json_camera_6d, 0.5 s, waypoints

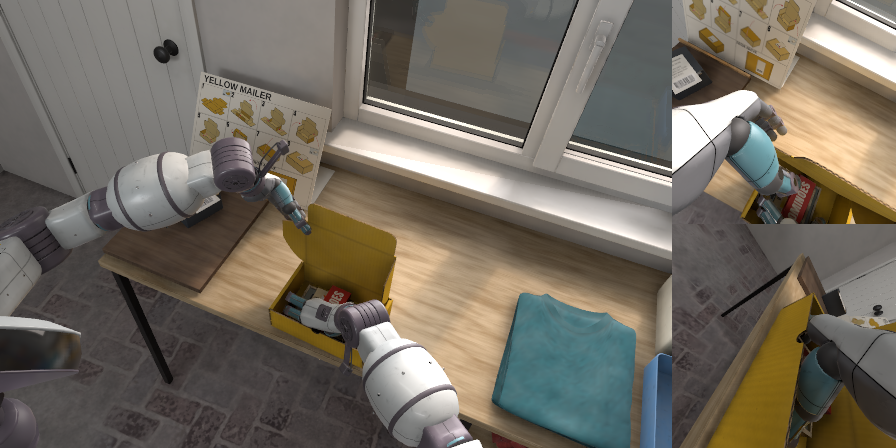R -22 246 1297, 15 31 94, -89 -37 26, 119, tips 16 -37 137, 31 158 131, 3 154 136. L -82 -7 1227, 60 71 38, 25 29 -92, 72, tips 21 -12 153, 30 -104 155, 6 -104 154. Base. Camera 1895, 3 -67 -75
{"right": {"position": [-0.022, 0.246, 1.297], "rotation": [-0.428, 0.876, -0.225, -0.892, -0.367, 0.265], "gripper": 0.119, "thumb": [0.016, -0.037, 0.137], "index": [0.031, 0.158, 0.131], "middle": [0.003, 0.154, 0.136]}, "left": {"position": [-0.082, -0.007, 1.227], "rotation": [0.764, -0.645, 0.001, 0.247, 0.292, -0.924], "gripper": 0.072, "thumb": [0.021, -0.012, 0.153], "index": [0.030, -0.104, 0.155], "middle": [0.006, -0.104, 0.154]}, "base": [0.000, 0.000, 0.000]}

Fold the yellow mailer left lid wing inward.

{"right": {"position": [-0.020, 0.255, 1.306], "rotation": [-0.419, 0.875, -0.242, -0.894, -0.351, 0.280], "gripper": 0.119, "thumb": [0.021, -0.031, 0.141], "index": [0.030, 0.156, 0.133], "middle": [0.006, 0.154, 0.137]}, "left": {"position": [-0.079, -0.007, 1.230], "rotation": [0.768, -0.640, -0.006, 0.238, 0.294, -0.926], "gripper": 0.073, "thumb": [0.022, -0.012, 0.153], "index": [0.030, -0.104, 0.155], "middle": [0.006, -0.105, 0.154]}, "base": [0.000, 0.000, -0.001]}
